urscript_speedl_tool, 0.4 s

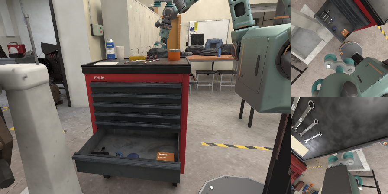R 88 34 1084, -29 94 17, 85 34 -40, 40. L 69 -118 690, -3 99 11, 94 -1 34, 40. Camera 728, -1 32 95, 100 3 0

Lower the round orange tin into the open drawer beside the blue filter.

speedl(in_tool([0.238, -0.009, -0.043, 0.01, 0.20, -0.04]), a=5) # right
rq_move(0) # right
speedl(in_tool([0.000, 0.000, 0.000, 0.00, 0.00, 0.00]), a=5) # left
rq_move(0) # left
